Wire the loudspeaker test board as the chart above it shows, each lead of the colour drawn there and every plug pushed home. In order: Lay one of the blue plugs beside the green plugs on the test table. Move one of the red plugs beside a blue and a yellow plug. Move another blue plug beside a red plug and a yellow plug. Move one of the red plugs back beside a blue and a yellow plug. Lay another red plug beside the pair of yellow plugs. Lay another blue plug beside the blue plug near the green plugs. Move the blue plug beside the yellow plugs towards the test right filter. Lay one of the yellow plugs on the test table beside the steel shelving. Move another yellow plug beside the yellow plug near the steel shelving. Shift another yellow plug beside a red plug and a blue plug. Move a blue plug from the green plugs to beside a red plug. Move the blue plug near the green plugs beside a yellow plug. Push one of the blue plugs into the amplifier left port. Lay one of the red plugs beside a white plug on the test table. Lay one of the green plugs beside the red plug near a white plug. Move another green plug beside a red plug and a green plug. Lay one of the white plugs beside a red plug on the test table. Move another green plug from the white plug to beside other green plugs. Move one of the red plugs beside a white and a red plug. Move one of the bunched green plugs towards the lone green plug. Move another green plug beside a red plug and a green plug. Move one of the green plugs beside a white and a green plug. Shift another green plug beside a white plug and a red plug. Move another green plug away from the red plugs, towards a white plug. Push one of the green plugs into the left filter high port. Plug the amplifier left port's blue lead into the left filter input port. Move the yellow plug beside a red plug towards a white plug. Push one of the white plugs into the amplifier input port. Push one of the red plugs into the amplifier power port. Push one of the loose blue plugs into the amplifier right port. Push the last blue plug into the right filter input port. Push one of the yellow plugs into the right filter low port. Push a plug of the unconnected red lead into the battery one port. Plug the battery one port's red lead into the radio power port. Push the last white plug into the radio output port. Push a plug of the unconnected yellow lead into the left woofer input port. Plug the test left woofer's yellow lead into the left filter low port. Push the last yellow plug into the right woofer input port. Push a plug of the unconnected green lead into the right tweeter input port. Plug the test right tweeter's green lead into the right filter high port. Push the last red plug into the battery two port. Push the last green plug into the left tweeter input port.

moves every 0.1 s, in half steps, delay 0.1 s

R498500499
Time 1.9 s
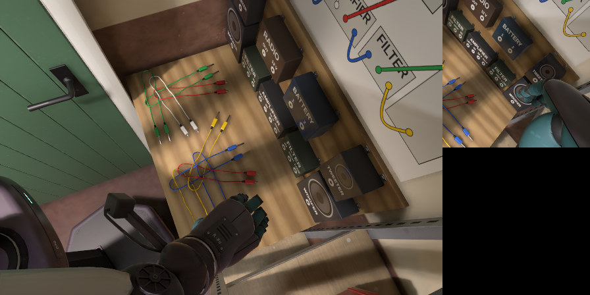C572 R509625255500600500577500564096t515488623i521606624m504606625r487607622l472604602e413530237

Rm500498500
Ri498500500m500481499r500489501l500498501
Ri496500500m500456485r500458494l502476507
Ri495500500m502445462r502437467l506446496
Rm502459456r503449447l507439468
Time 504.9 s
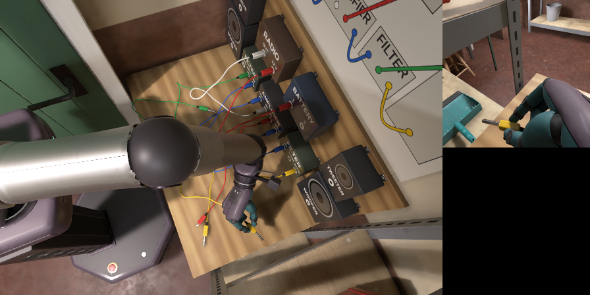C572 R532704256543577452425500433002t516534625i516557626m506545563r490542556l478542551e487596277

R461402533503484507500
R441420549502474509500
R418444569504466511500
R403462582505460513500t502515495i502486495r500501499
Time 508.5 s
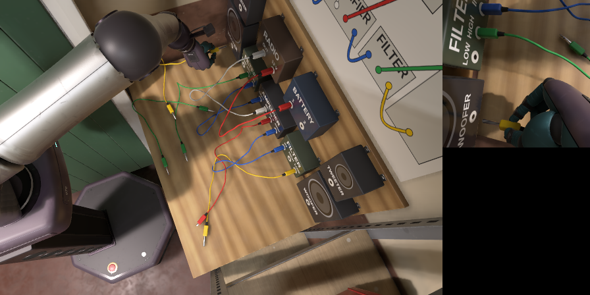C572 R505702398540556572522571433001t516535624i516557626m506545562r490543556l478542551e472593317

hold
Rt502511497
Rt501511497
hold
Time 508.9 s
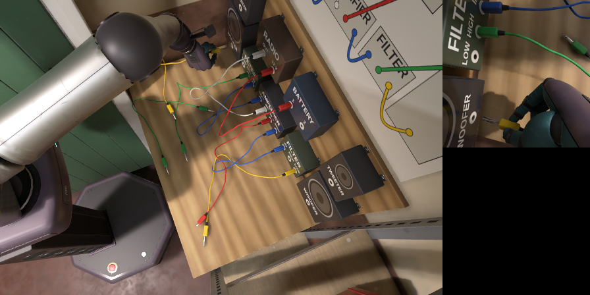C572 R505703398539556573522571433002t517534625i516557626m506545562r490543556l478542551e472594317

hold
hold
hold
R501498496
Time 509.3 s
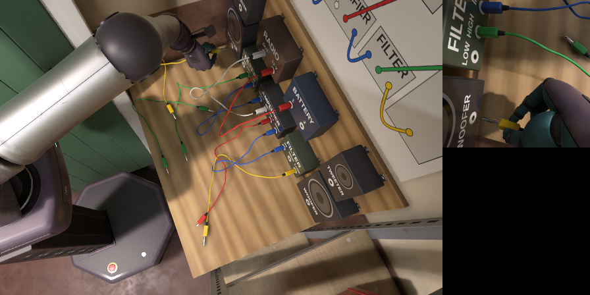C572 R505703398539556573522571433002t517534625i516557626m506545562r490543556l478542551e472594317

hold
Rt500512496
hold
hold
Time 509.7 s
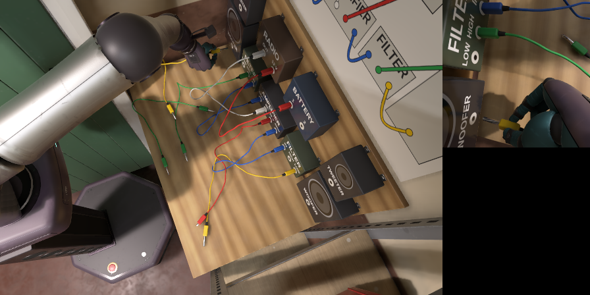C572 R505703398539556573522571433002t517534625i516557626m506545562r490543556l478542551e472594317

hold
hold
R504498499500498498500
R510498502501496496500
R518498504501494496500
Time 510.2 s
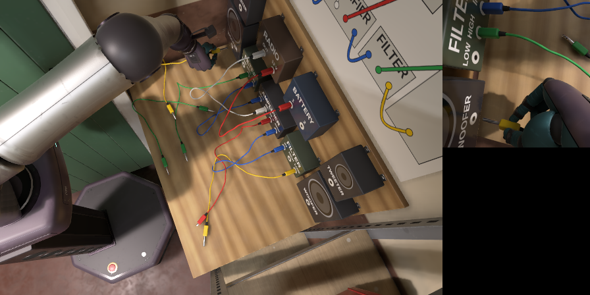C572 R506703398539556573523571433002t516535625i516557626m506545562r490543556l478542551e472594317

R521498506501494496500
R524498505
R521498506502496498500
R516498503
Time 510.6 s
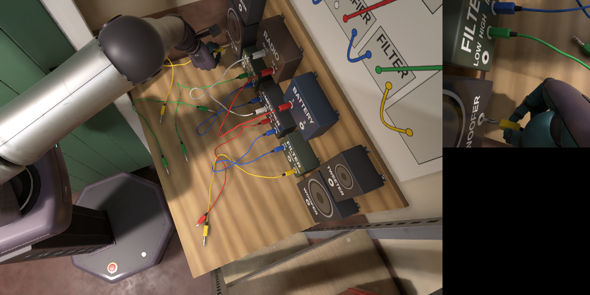C572 R509703399538555574526570434002t516535625i516557626m506545562r490543556l478542551e473595317

R512496502
hold
hold
R500498498
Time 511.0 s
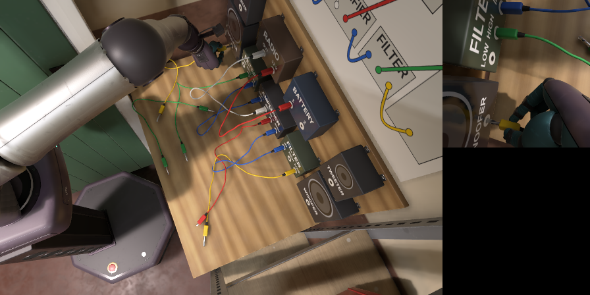C572 R511703400538555575527571435002t516535625i516557626m506545562r490543556l478542551e473596316

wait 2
R502498498501496496500t501516495i503483494m500500501r500500501
R506498501502494492500t501519493i504480492
R512498502504490491500
R517496506504490489500
